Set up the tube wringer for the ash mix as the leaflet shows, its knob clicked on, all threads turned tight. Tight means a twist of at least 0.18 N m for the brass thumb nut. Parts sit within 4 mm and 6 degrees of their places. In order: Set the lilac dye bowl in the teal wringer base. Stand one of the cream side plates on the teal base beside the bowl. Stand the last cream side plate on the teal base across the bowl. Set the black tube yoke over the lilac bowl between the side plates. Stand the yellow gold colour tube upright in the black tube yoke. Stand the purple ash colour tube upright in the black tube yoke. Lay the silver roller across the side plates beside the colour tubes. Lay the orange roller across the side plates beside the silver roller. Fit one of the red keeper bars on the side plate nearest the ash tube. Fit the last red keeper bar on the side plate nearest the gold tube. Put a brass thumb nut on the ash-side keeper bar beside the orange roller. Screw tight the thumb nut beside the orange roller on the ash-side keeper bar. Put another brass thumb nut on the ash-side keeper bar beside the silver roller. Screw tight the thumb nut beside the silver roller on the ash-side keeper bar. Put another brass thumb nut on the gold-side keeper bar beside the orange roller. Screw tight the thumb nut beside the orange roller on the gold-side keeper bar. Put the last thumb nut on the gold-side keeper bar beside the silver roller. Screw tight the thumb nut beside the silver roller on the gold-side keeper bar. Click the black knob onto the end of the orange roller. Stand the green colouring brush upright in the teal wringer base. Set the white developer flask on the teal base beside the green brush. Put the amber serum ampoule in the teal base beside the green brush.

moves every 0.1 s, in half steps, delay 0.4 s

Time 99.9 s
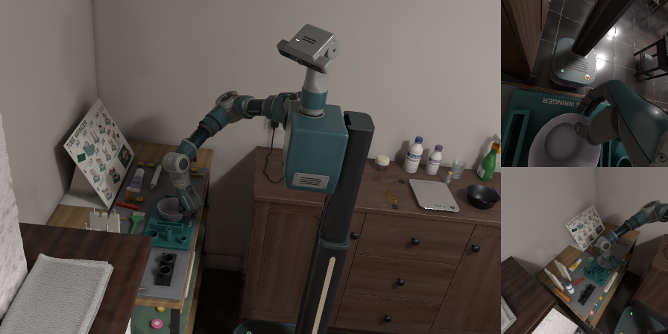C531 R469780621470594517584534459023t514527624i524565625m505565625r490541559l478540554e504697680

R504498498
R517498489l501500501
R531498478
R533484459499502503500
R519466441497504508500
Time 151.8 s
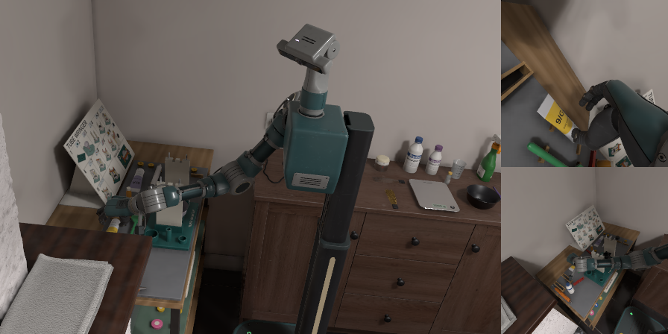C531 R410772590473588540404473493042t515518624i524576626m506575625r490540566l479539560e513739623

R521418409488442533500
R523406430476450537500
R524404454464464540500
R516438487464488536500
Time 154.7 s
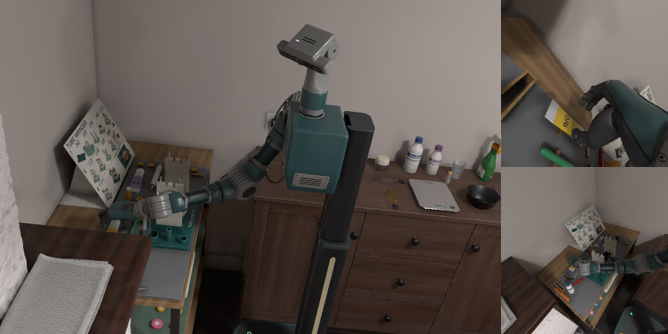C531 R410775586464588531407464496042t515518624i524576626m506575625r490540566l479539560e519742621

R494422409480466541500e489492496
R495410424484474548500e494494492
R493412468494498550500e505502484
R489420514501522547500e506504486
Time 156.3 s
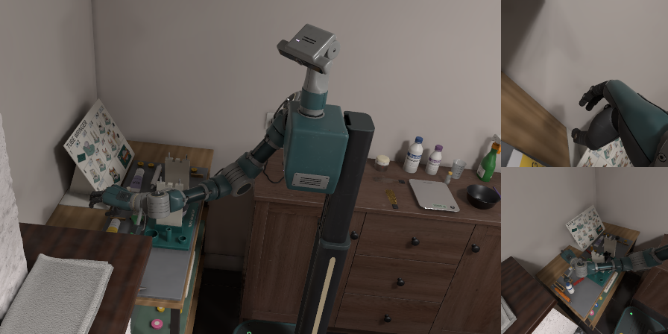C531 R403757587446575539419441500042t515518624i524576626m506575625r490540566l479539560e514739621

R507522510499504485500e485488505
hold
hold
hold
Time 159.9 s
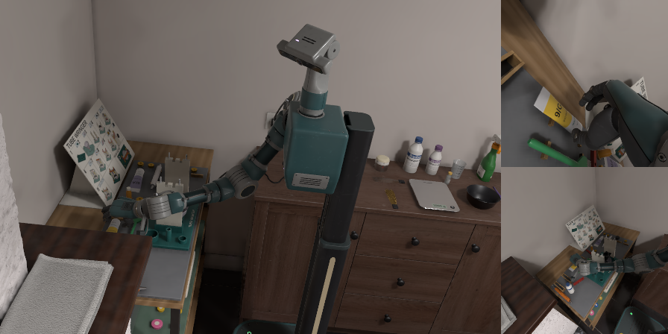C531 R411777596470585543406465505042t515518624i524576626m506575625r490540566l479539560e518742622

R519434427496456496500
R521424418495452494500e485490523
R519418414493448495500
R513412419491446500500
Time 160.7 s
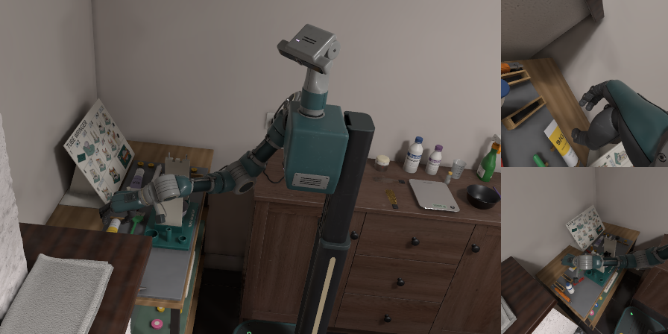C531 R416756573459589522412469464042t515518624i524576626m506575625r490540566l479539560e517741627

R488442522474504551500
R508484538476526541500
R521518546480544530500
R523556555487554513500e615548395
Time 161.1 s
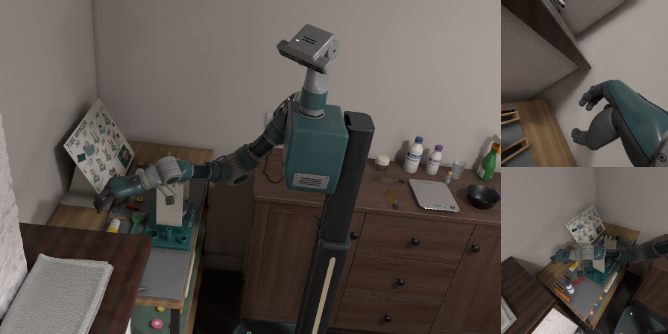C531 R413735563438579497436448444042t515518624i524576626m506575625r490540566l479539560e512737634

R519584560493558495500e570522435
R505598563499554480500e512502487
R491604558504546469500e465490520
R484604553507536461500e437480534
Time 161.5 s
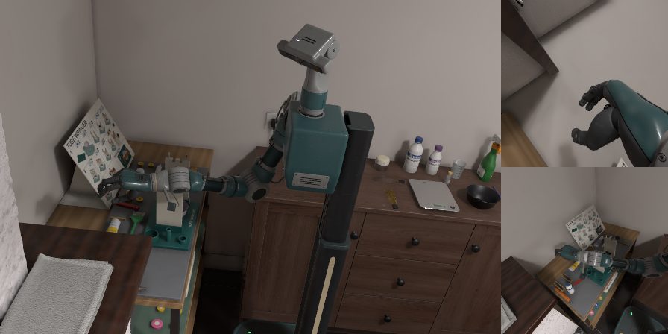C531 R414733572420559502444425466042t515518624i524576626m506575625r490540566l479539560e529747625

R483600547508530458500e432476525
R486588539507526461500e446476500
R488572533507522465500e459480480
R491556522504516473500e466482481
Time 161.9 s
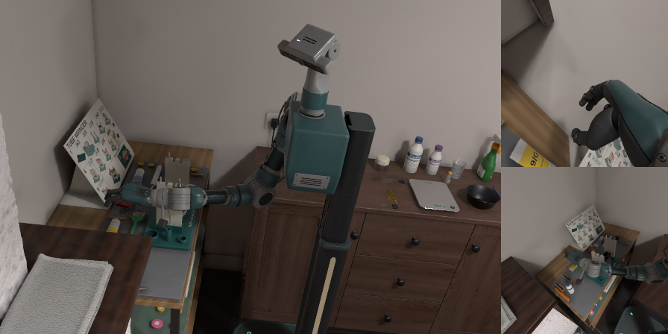C531 R414753585435571528424436489042t515518624i524576626m506575625r490540566l479539560e534749620

R493544517504512480500e464482496
R495528512503508487500e472484503
Re485492501
R502500499
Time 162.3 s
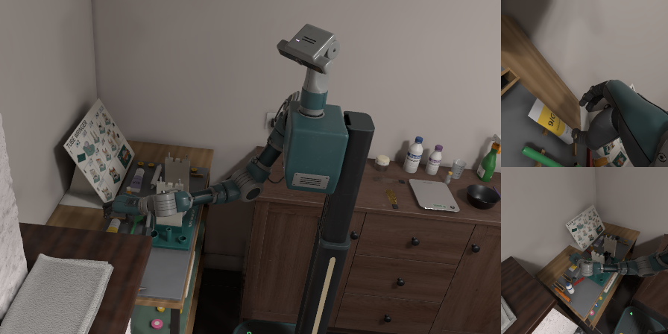C531 R412772594462584540409459501042t515518624i524576626m506575625r490540566l479539560e523744622

hold
hold
hold
R501500502 B500501500
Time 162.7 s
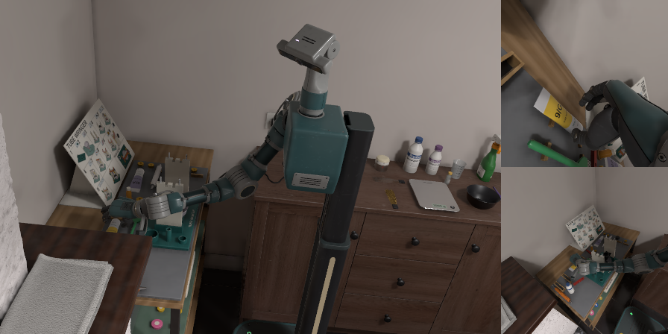C531 R411777596471586543406466505042t515518624i524576626m506575625r490540566l479539560e518742621

R502500504 B500502500
R501498506 B500504500
R501498506 B500505500
R503498510 B500506500
R504500512 B499507500
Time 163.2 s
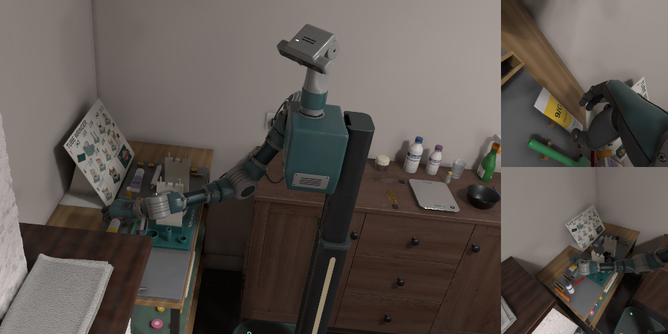C531 R411777596471586543406465505042t515518624i524576626m506575625r490540566l479539560e518742621

R501500515 B499508500
R501498515 B499509500
R501498520 B500510500
R502500521 B500511500
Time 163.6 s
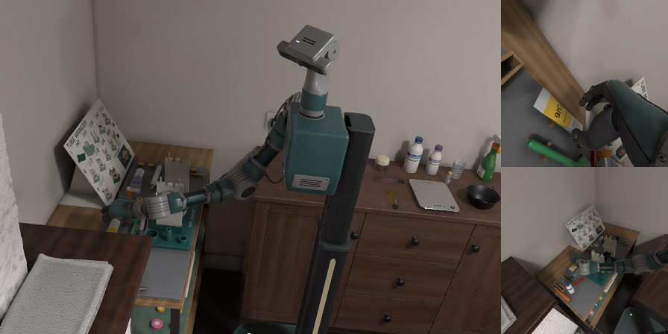C531 R411777596471586543406465505042t515518624i524576626m506575625r490540566l479539560e519742621

R502500521 B500512500
R501498524 B499513500
R502498526 B499514500
R502498526 B499515500
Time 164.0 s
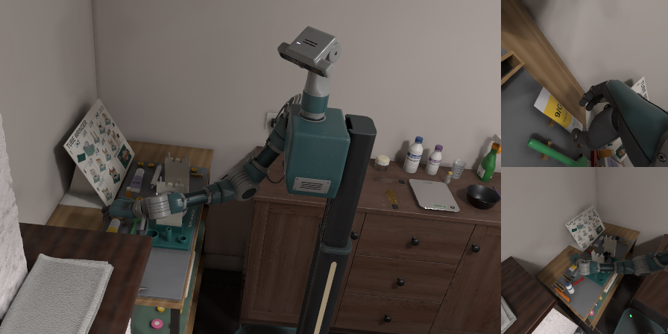C531 R411777596471586543406465505042t515518624i524576626m506575625r490540566l479539560e520743620

R502500526 B499515500
R501500529 B499515500
R502500530 B499516500
R501498533 B500517500
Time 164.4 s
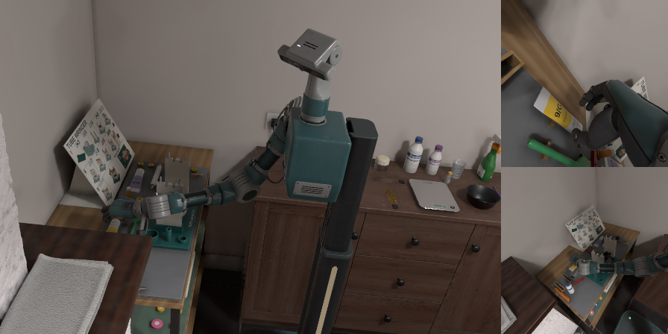C531 R411777596470586542406465505042t515518624i524576626m506575625r490540566l479539560e521743618

R500498531 B499517500
R500498531 B499517500
R502500535e500496527 B499518500
R504498534 B500518499
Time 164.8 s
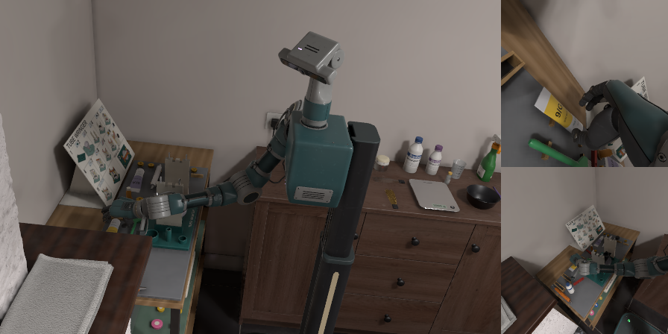C531 R411777596470586542406465505042t515518624i524576626m506575625r490540566l479539560e522743615

R501498533 B499518500
R501500533 B499517500
R501500533 B499517500
R503498532 B499517500
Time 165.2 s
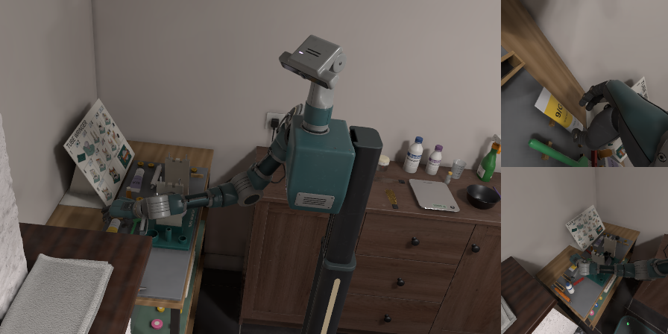C531 R411777596470585543406465505042t515518624i524576626m506575625r490540566l479539560e523743613

R501498533 B499518500
R502498530 B499517500
R502500530 B499517500
R502500530 B499516500
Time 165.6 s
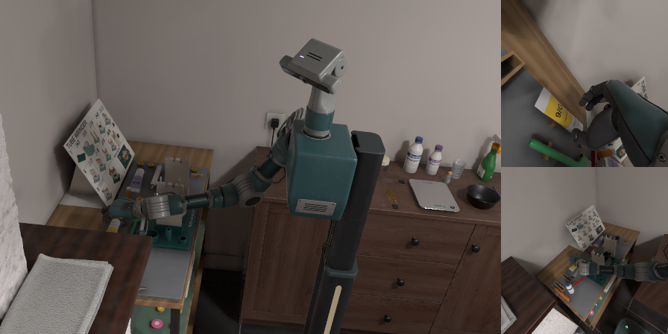C531 R411777596470586543406465505042t515518624i524576626m506575625r490540566l479539560e524743610

R501498529 B500516500
R500498527 B500515500
R500500527 B499514500
R502500526 B499513500
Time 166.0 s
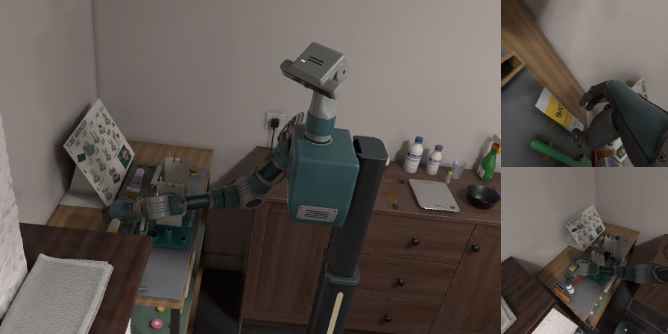C531 R411777596470585543406465505042t515518624i524576626m506575625r490540566l479539560e526742607

R503498523 B499512500
R502498521 B500512500
R501498520 B500511500
R502498517 B500510500
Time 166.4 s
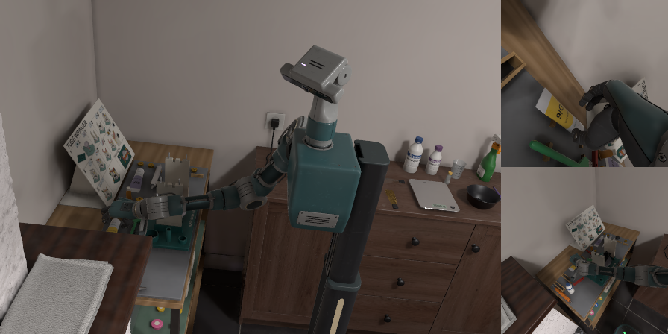C531 R411777596470585543406465505042t515518624i524576626m506575625r490540566l479539560e527741604

R501498515 B499509500
R503498514 B499508500
R502498513e496494513 B499507500
R502500508 B500505500
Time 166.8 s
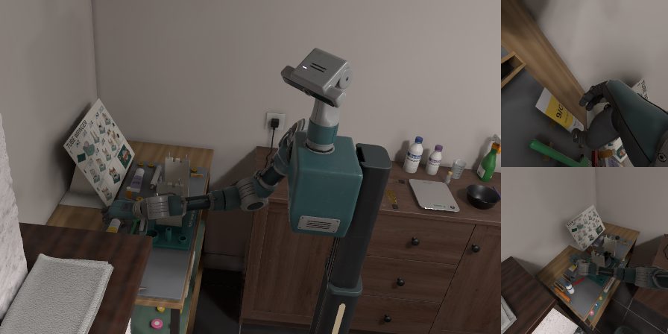C531 R411777596470585543406465505042t515518624i524576626m506575625r490540566l479539560e527741602

R501500506 B500504500
R502498504 B500503500
R502498504
hold
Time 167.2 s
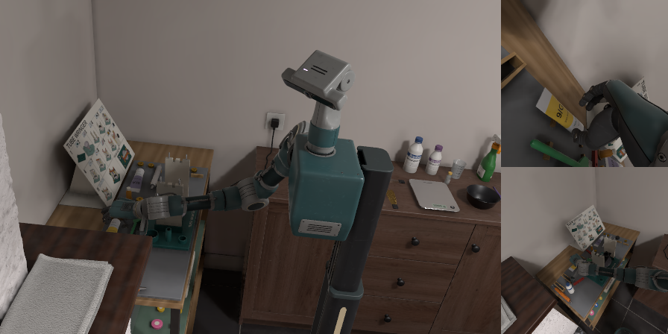C531 R411777596470585543406465505042t515518624i524576626m506575625r490540566l479539560e528740601

hold
R501498497
R497494499501500497500e493502486
R491490500502502490500e486508467
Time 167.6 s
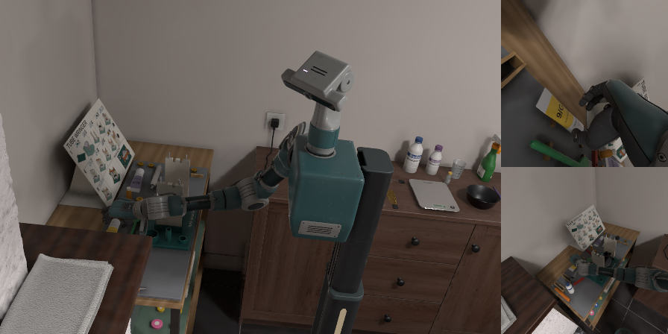C531 R411777596470585543406465505042t515518624i524576626m506575625r490540566l479539560e528740601

R489490501501502484500e480510452
R490494498498500483500e478510448
R496500497497498486500e486506458
R501500497500498491500
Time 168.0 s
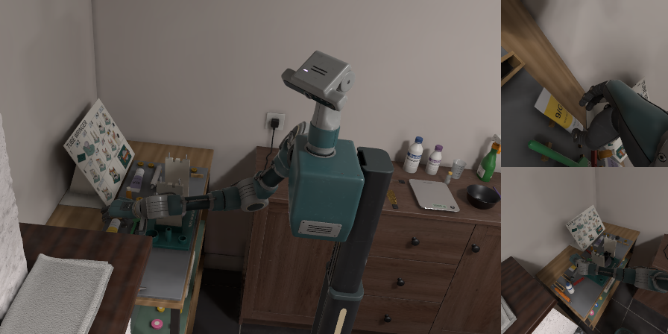C531 R411776596472586543406467505042t515518624i524576626m506575625r490540566l479539560e528740600

R502498499500500496500
hold
hold
hold
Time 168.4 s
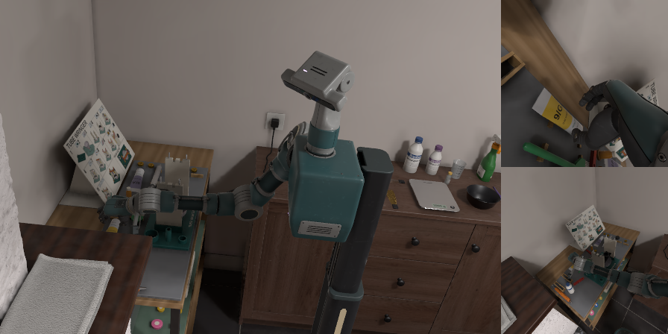C531 R409776596482589542403477505042t515518624i524576626m506575625r490540566l479539560e524742590

R500514504501500502500
R496530511
R495540516
R495538516
R496534515
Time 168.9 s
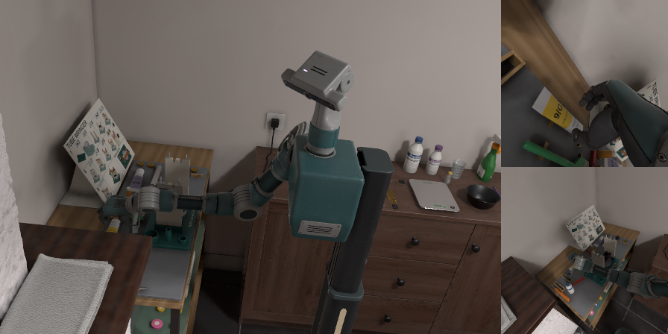C531 R409776596483589542402479505042t515518624i524576626m506575625r490540566l479539560e524742590

R497526513
R498512505
R500504500
hold
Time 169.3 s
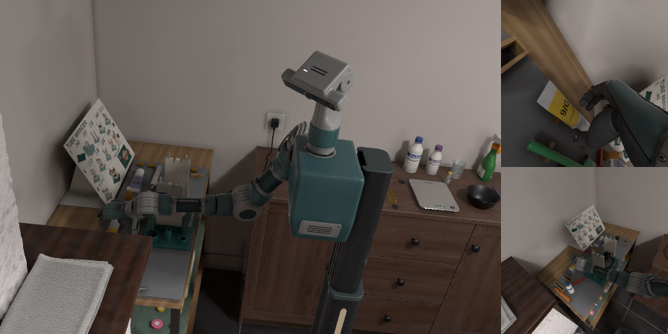C531 R408782599482589542403478505042t515518624i524576626m506575625r490540566l479539560e523741590

hold
Rt500502500i500495499m500498500
Rt500504500i500493499m500496500
Ri500494500
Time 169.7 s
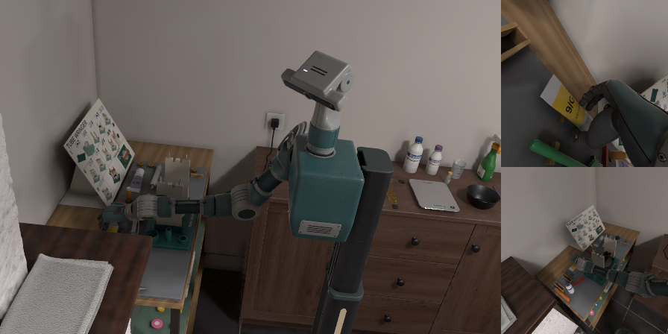C531 R407787601482589542403478505042t515518624i524576626m506575625r490540566l479539560e522741589

Rt500504500i500496500m501496500
Ri500496500m501496500
Rt500498501i500499500m500496501
Rt500498500m500496500
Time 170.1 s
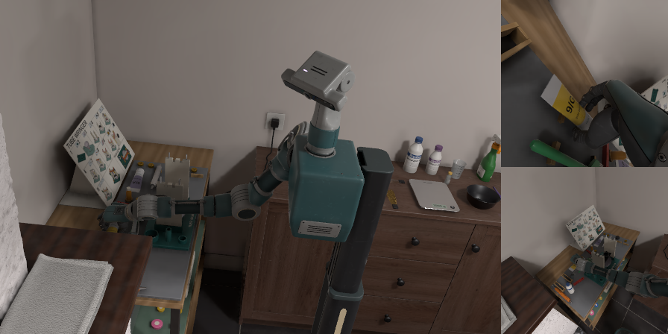C531 R407787601482589542403478505035t515521624i524570625m506572625r490540566l479539560e522741589

R502498499i500501500m500495500
Rm500495500
Rt500506499i500497499m500499499l500500499
Rt501512499i499494499m500498499r500500498l500500498
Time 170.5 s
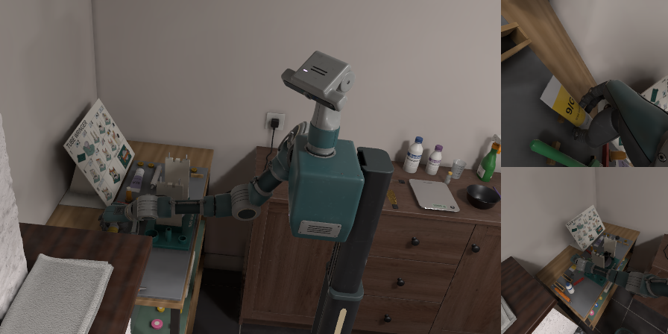C531 R407787601482589542403478505032t515520625i524568626m506568625r490540566l479539560e522741589

Rt501517497i499492498m499495497r500500497l501500497
R502496499m499493497r500500497
R504482498t501515497i499492498m500492497r500500497l501500497
R504466498r500500497
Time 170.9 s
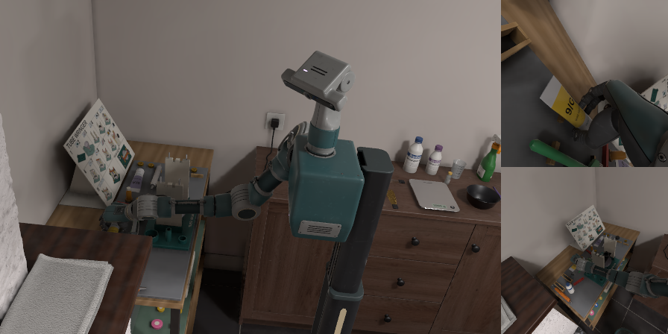C531 R407787601482589542403478505031t515520624i524567625m507566625r490540566l479539560e522741589

R502456499r500500497l500500498
R502456499r500500497l500500498
R502470499
Rm499493498r500501497l500501498
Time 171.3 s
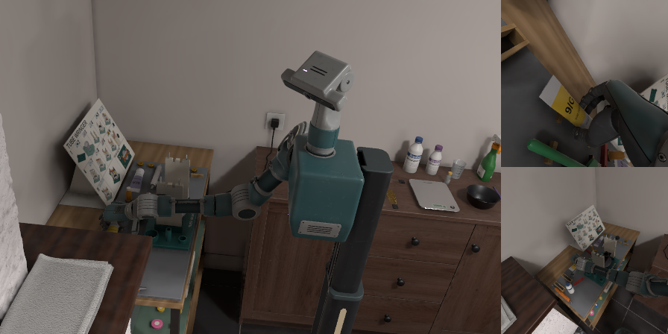C531 R407785601482589542403478505029t515522624i523567625m506565625r490540562l479539556e522741590

hold
R501498497
R502494499498500501500t500515497r499501499l500501499
R506474504494510505500
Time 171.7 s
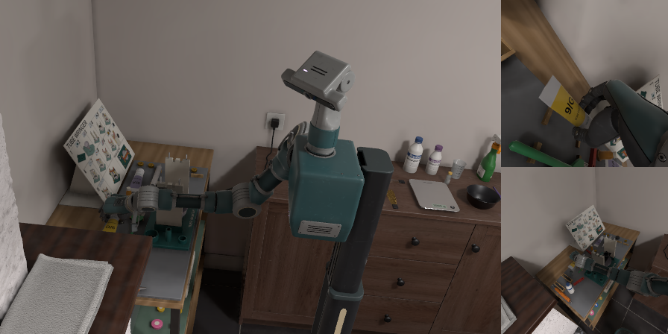C531 R408778602482589542403478505029t515522624i523567625m507565625r490540559l479539554e523741591

R510448511488522508500
R513420516483532511500r500501499l500501499
R515400521478540514500
R522388527475548517500
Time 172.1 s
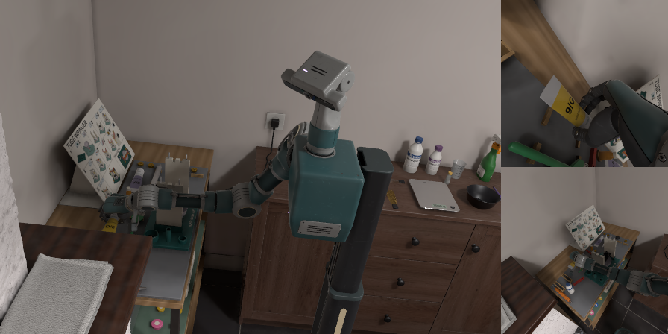C531 R407778602482589541403478506029t515522624i523567625m506565625r490541557l478541552e523741592

R531384529473552518500e481490498
R544386534472556521500e485490505
R558392536470558524500e490496498
R574404536469558527500e504500507
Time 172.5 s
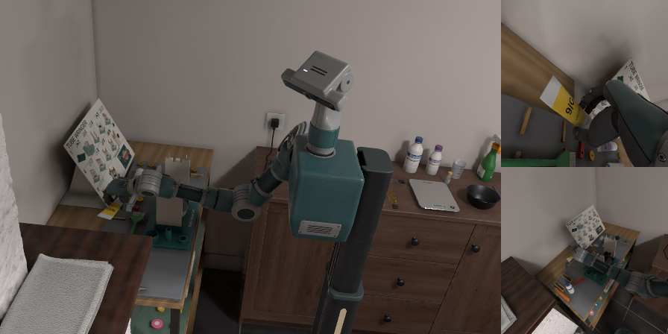C531 R410761606483593533410472533029t515522624i523567625m506565625r490542556l478542551e523741589

R586420537470556529500e515506508
R596446539472552534500
R603474535473548540500e568534493
R607502531477544547500e604542497
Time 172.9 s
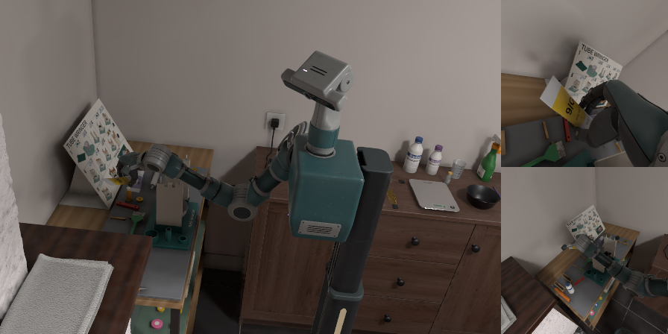C531 R420738612478596519436471571029t514522624i523566625m506565625r490542556l478542551e521740588

R610524532480540553500e637542500
R610542532481536556500e665534493
R606552532482534558500e678516498
R599558531484530557500e676496498
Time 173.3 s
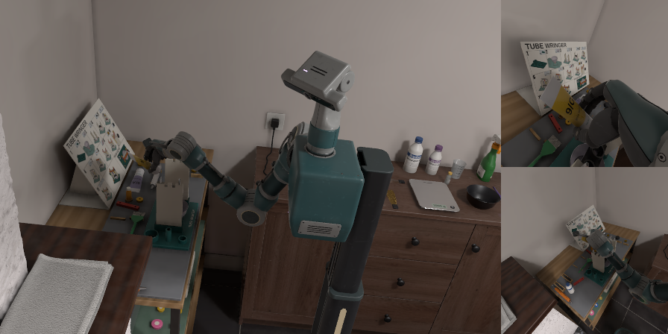C531 R439729620458590512473475593029t514522624i523566625m506565625r490542556l478542551e529745588

R590560528487528554500e658482490
R577558524489524546500e627474490
R562552520491520540500e596474494
R547540517494514532500e568476502
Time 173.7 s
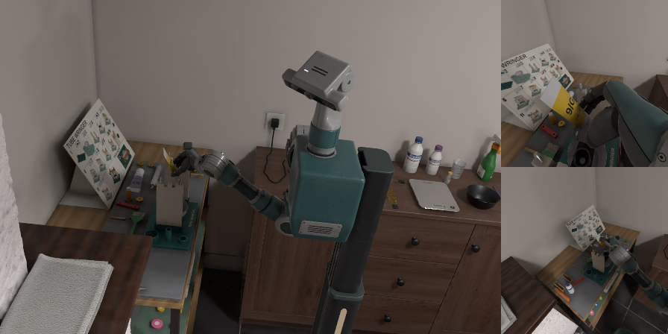C531 R461737627428568515506484599029t514522624i523566625m506565625r490542556l478542551e561751587

R535532511496510522500e545482504
R518516504497506513500e522490504
hold
Rt502515497r500501500
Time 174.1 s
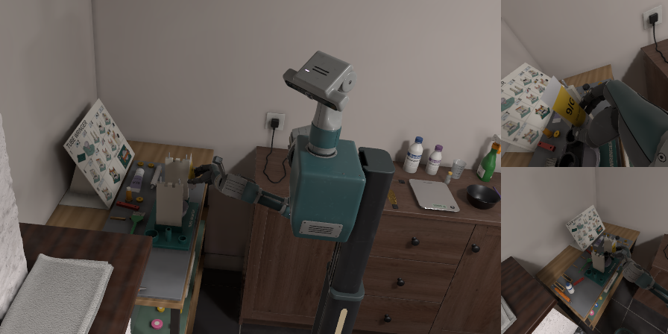C531 R475748633413543524525496597029t514522624i523566625m506565625r490542556l478542551e589747585

hold
hold
R502500499
R490498498
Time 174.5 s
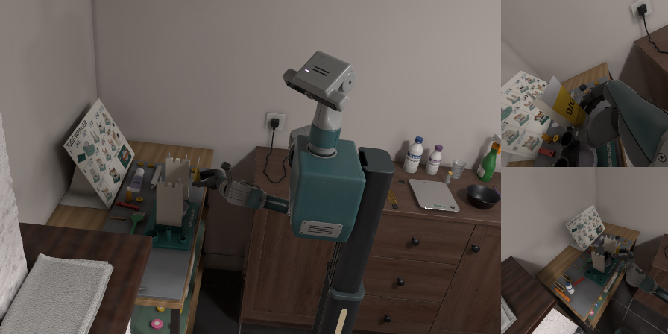C531 R478750634411537526528500596029t514522624i523566625m506565625r490542556l478542551e595744586

R468498498
R448498499
R439500499e439518513
R439500499e439516513
R441500498e440514510
